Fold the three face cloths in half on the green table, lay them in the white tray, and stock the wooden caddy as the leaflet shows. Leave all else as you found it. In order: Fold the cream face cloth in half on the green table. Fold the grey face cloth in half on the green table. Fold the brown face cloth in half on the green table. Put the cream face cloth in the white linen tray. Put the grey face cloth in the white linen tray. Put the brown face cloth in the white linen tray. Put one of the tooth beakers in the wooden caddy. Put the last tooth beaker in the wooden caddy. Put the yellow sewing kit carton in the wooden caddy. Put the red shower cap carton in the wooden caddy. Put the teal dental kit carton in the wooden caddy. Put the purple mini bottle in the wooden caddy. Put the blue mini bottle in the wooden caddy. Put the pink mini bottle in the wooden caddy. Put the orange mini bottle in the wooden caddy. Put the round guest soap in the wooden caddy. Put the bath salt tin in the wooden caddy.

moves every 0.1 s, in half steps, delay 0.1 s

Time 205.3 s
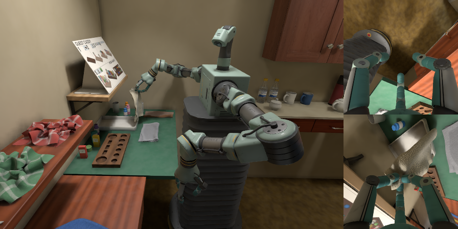C525 R446606576434576499539533414007t500488644i505507642m488505645e519583633 L524652393500600500457500410060t500538646i533481646m467481646e576563355

hold
hold
hold
hold
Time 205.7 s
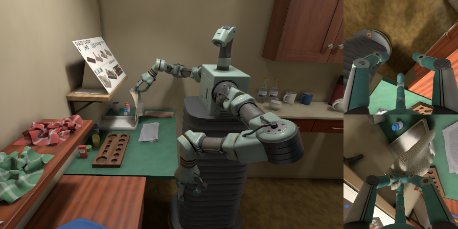C525 R446606576434576499539533414007t500488644i505507642m488505645e519583633 L524652393500600500457500410060t500538646i533481646m467481646e576563355

hold
hold
hold
hold
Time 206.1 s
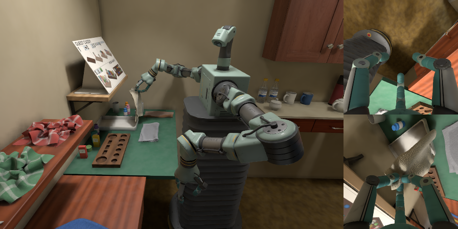C525 R446606576434576499539533414007t500488644i505507642m488505645e519583633 L524652393500600500457500410060t500538646i533481646m467481646e576563355

hold
hold
hold
hold
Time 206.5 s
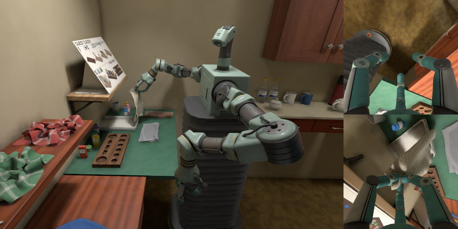C525 R446606576434576499539533414007t500488644i505507642m488505645e519583633 L524652393500600500457500410060t500538646i533481646m467481646e576563355

hold
hold
hold
hold
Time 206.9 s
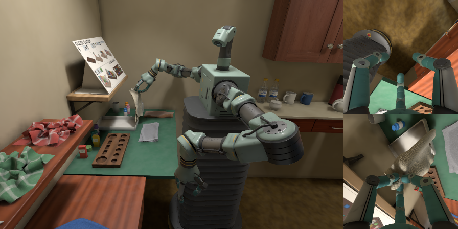C525 R446606576434576499539533414007t500488644i505507642m488505645e519583633 L524652393500600500457500410060t500538646i533481646m467481646e576563355

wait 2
R500498500
R496506500501500503500
R488518501501500507500
R478534500500498509500
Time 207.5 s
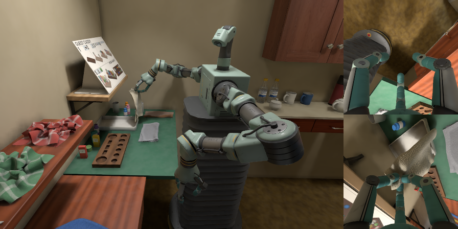C525 R445607576434575499538533414007t500488644i505507642m488505645e519583633 L524652393500600500457500410060t500538646i533481646m467481646e576563355

R467544499501498512500
R461548498499500511500
R456548498500500509500
R455548500501500507500
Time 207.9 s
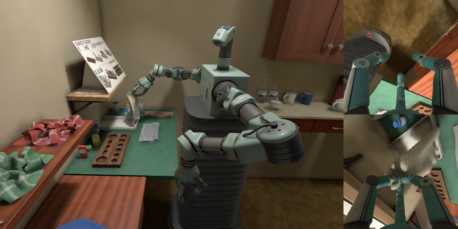C525 R438615575429571499536536414007t500488644i505507642m488505645e519590632 L524652393500600500457500410060t500538646i533481646m467481646e576563355

R455548500501500507500
R455546500
R455546500500500504500t500519489
R453546501
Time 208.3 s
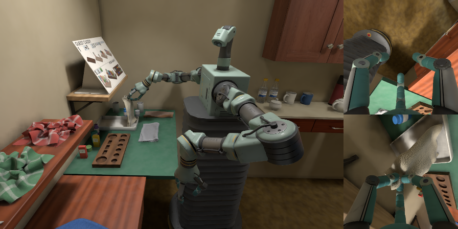C525 R431622575427569500535537414007t500488644i505507642m488505645e518595629 L524652393500600500457500410060t500538646i533481646m467481646e576563355

R453546501500500504500
R453546501
R453544499
R453544499
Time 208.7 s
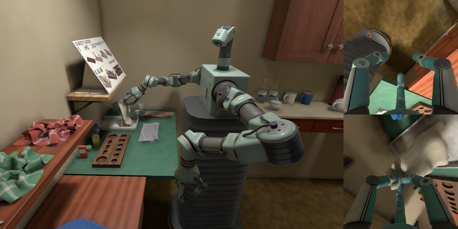C525 R423631575426568499535537414007t500488644i505507642m488505645e515601626 L524652393500600500457500410060t500538646i533481646m467481646e576563355

R453544499499500502500
R453546501
R453546501
R453544501501500503500
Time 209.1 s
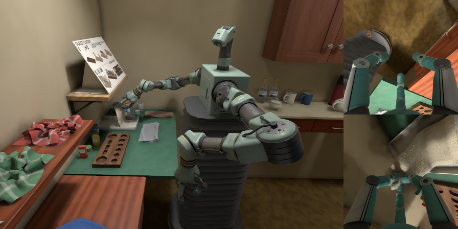C525 R414639575426567499535537414007t500488644i505507642m488505645e512605621 L524652393500600500457500410060t500538646i533481646m467481646e576563355

R453544501
R453544499
R453544501i483486486
R453544499500500500500
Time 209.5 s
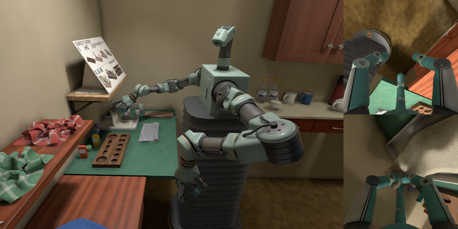C525 R404648575425567500534538414007t500488644i505507642m488505645e507610614 L524652393500600500457500410060t500538646i533481646m467481646e576563355

R455546500499500497500m527487480
R455548500501500494500
R455548500499500493500
R455546500500498491500
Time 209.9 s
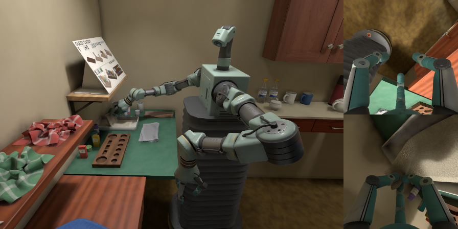C525 R397656575427568499535537414007t500488644i505507642m488505645e504612609 L524652393500600500457500410060t500538646i533481646m467481646e576563355

R455546500499500488500
R454546502500500482500
R457548501500500478500
R463540502500500478500
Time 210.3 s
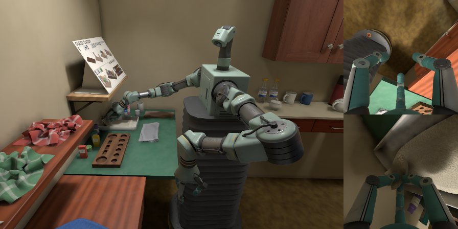C525 R388665575434575499539533414007t500488644i505507642m488505645e494611597 L524652393500600500457500410060t500538646i533481646m467481646e576563355

R473530500501500480500
R487514500
hold
hold
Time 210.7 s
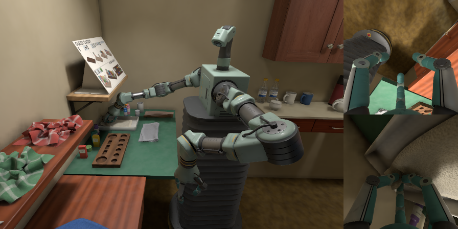C525 R385670574441581499542530414007t500488644i505507642m488505645e488609589 L524652392500600500457500410060t500538646i533481646m467481646e576563355

hold
hold
R501496503t500518490m527487481
R502492501t500510494i491491492m519492488
R500490500t500495499i507500500m501502497
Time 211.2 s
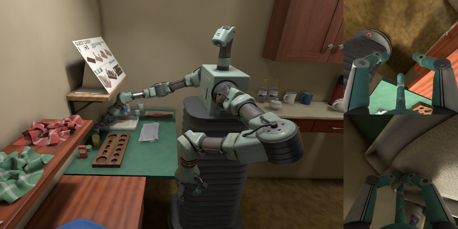C525 R385670575441581500541530414007t500488644i505507643m488505645e488609588 L524652392500600500457500410060t500538646i533481646m467481646e576563355

R502488501t500485502i518507504m489509501
R501488503t500484502i520509504m487510501
R502488501t500485502i519510504m486510502
R502488501t500494501i515507502m493504501
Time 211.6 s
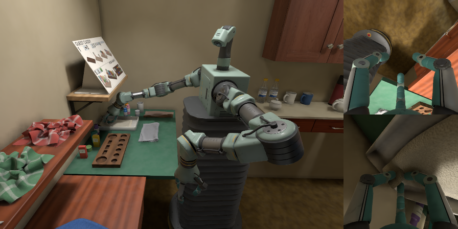C525 R384668575441581499542530414029t500476646i518511645m481511646e488608589 L524652392500600500457500410060t500538646i533481646m467481646e576563355

R502490501t500499501i512505502m498501501
R502490501t500502500i509504502m501499500
R504488502
R511480501499500506500i504503502
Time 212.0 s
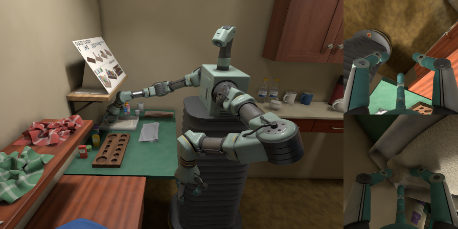C525 R384667575441581500542530414046t500470647i529516647m474515647e487608589 L524652392500600500457500410060t500538646i533481646m467481646e576563355

R521468502499500511500t500495500i507505501m496502500
R543456504499500515500t500490500i511507499m492505500
R565448504499500515500t500491500i506504499
R583450504498500513500i500500499
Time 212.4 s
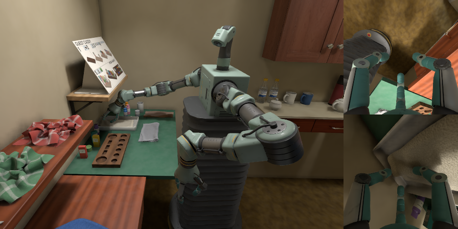C525 R388661575436577500540532414060t500464647i537521647m470517647e494609599 L524652392500600500457500410060t500538646i533481646m467481646e576563355

R593456502i496498500
R597460502500498504500i496498500
R598464500499500502500 L502498501
R598472500496506500500i498499500
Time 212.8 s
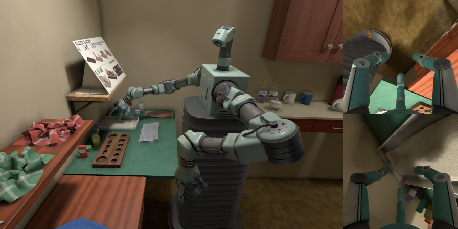C525 R403654575433574499538534414063t500461647i535520647m467520647e505609613 L524652393500600500457500410060t500538646i533481646m467481646e576563355

R598480500489514495500
R601490499483520489500
R601496499479524485500
R601500499477528484500
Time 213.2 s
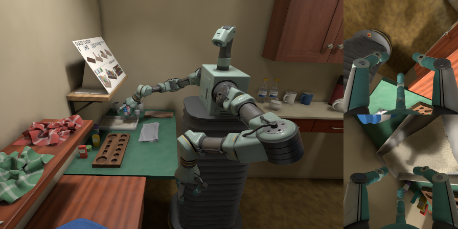C525 R418651575434575500533529410062t500461647i534519647m467520647e512608619 L524652393500600500457500410060t500538646i533481646m467481646e576563355

R598500500477528484500
R585500500480524486500
R567500500486518488500
R540500500
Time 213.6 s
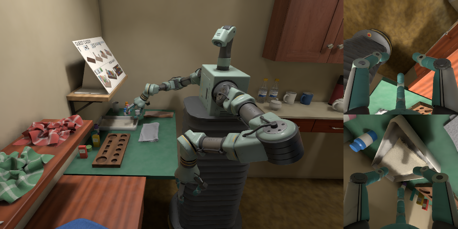C525 R436652575442581499519513403062t500461647i534519647m467520647e520606626 L524652393500600500457500410060t500538646i533481646m467481646e576563355

R520498501496506496500
hold
hold
hold
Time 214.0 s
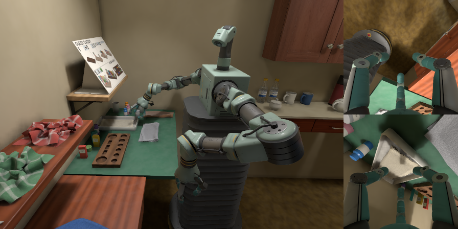C525 R440652575444583499516510402062t500461647i534519647m467520647e520605627 L524652393500600500457500410060t500538646i533481646m467481646e576563355

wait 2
R507498499496504498500
R513500497492510494500
R521500497488520489500
R528500498484526483500
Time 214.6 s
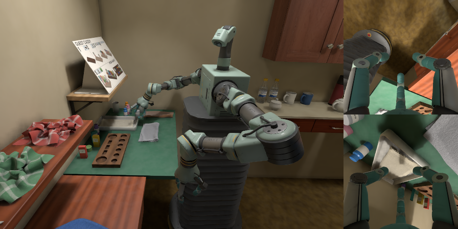C525 R440652574445583499514508401062t500461647i534519647m467520647e520605627 L524652393500600500457500410060t500538646i533481646m467481646e576563355

R532500498480530481500
R535502497479532478500
R535502497480532481500
R535502497481532479500
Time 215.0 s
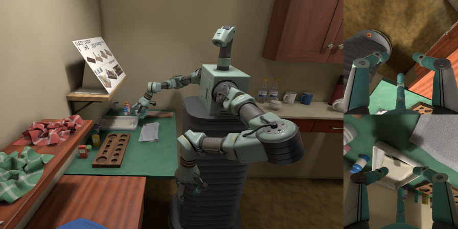C525 R445653574453588498498497400062t500461647i534519647m467520647e520604627 L524652393500600500457500410060t500538646i533481646m467481646e576563355

R535502497480532481500
R535502497479532478500
R534504499479532480500
R534504499481532479500
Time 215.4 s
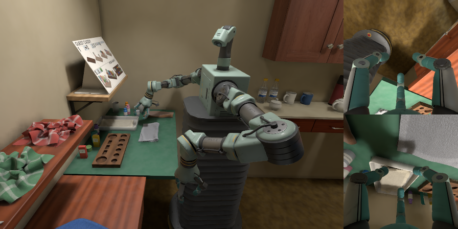C525 R451654573463593496478487403062t500461647i534519647m467520647e520603628 L524652393500600500457500410060t500538646i533481646m467481646e576563355

R535506497483534480500
R535508497487536478500
R533512496488536479500
R533514496491536478500
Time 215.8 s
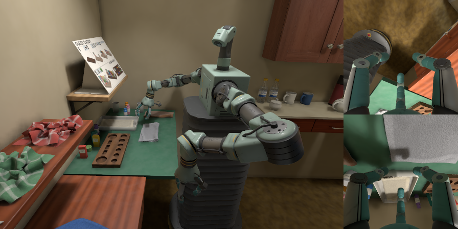C525 R458655572475597492454481413062t500461647i534519647m467520647e520601629 L524652393500600500457500410060t500538646i533481646m467481646e576563355

R533514496493536479500
R533512496493536479500
R533512496493536479500
R533512496490536479500
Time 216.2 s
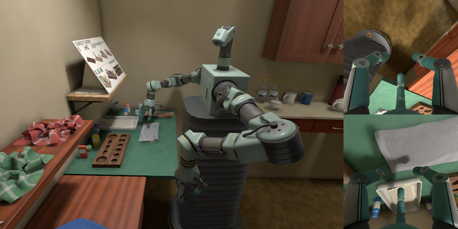C525 R463658572484598492437484424062t500461647i534519647m467520647e519601628 L524652393500600500457500410060t500538646i533481646m467481646e576563355

R533514496491536478500
R533514496492534480500
R528512498494530481500
R522508500496522487500
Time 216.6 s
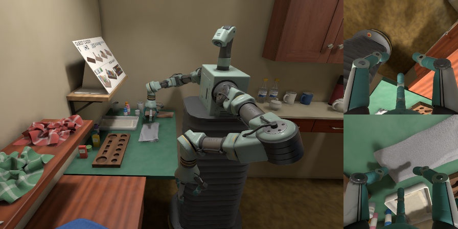C525 R469660571496599489419490442062t500461647i534519647m467520647e520600629 L524652393500600500457500410060t500538646i533481646m467481646e576563355

R515504501496514491500
hold
hold
hold
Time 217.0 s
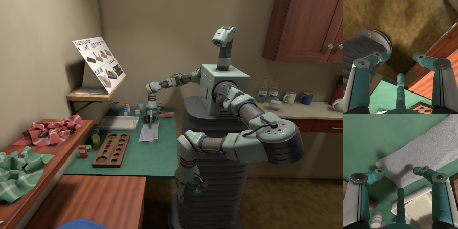C525 R471662571500599487414493449062t500461647i534519647m467520647e520600629 L524652393500600500457500410060t500538646i533481646m467481646e576563355

R502504501
R502512501e501516494
R500522500500502500500
R500528500500504500500
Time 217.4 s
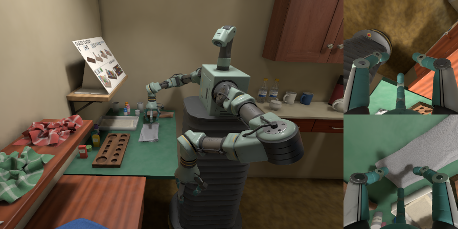C525 R471663571500599487414493449062t500461647i534519647m467520647e521602629 L524652393500600500457500410060t500538646i533481646m467481646e576563355

R500532500
R502534501500504500500
R502530501500504500500
R502524501
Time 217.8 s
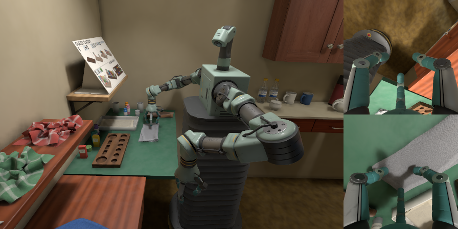C525 R471669571500599487413494451062t500461647i534519647m467520647e521604628 L524652393500600500457500410060t500538646i533481646m467481646e576563355

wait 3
R502498501
hold
hold
R502502501
R502504501
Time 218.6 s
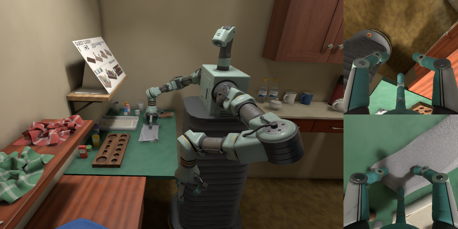C525 R471671571500599487413493452062t500461647i534519647m467520647e521606627 L524652393500600500457500410060t500538646i533481646m467481646e576563355

R502506501
R503506499
R503508499m499500500
R503508499
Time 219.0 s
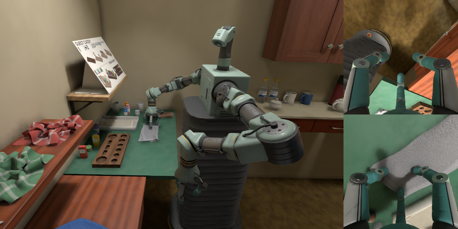C525 R471672571500599487413493452062t500461646i534519647m467520646e522606627 L524652393500600500457500410060t500538646i533481646m467481646e576563355

hold
R503504499500500500500
hold
hold
